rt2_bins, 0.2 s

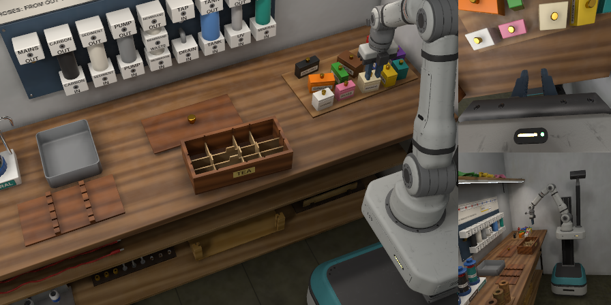R -47 -448 166, 0 1 -100, -100 9 0, 23. Base. Camera 822 656 1463, -20 -59 -78, -93 36 -3

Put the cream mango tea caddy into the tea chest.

0 106 97 115 128 128 128 201 128 128 128
